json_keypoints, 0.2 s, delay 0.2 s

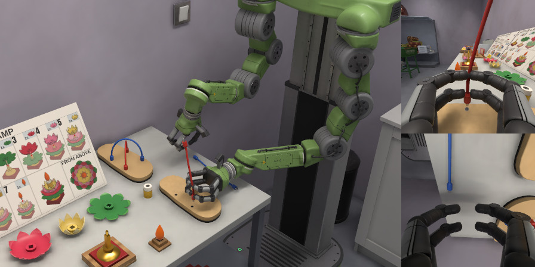R 413 -223 80, -2 -30 -95, 100 5 -4, 23, tips 18 -20 131, 18 20 131, -18 20 131, -18 -19 131. L 594 5 87, 100 -2 0, -2 -100 0, 0, tips 18 9 130, 18 -7 130, -18 -12 129, -18 11 129. Base. Camera 1553 953 1133, -62 -59 -52, -70 71 3
{"right": {"points": [415.8, -186.5, 194.3, 391.5, -224.0, 80.9, 434.7, -221.8, 79.2], "thumb": [18.4, -19.7, 130.8], "index": [18.4, 19.6, 130.7], "middle": [-18.4, 19.6, 130.7], "ring": [-18.4, -19.0, 130.7]}, "left": {"points": [474.1, 7.5, 87.0, 593.8, -5.3, 87.1, 594.3, 14.7, 87.1], "thumb": [18.4, 8.6, 129.6], "index": [18.4, -7.0, 130.1], "middle": [-18.4, -11.9, 128.7], "ring": [-18.4, 10.9, 128.5]}, "base": [0.0, 0.0, 0.000]}

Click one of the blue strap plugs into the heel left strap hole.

{"right": {"points": [370.6, -182.1, 161.9, 349.1, -182.3, 41.9, 392.3, -187.5, 42.1], "thumb": [18.4, -19.7, 130.9], "index": [18.4, 19.8, 130.8], "middle": [-18.4, 19.8, 130.8], "ring": [-18.4, -19.2, 130.8]}, "left": {"points": [479.2, 8.0, 80.4, 599.1, -3.1, 81.6, 599.3, 16.9, 81.6], "thumb": [18.4, 1.6, 125.7], "index": [18.4, 4.9, 123.1], "middle": [-18.4, -1.0, 123.8], "ring": [-18.4, 1.0, 123.6]}}
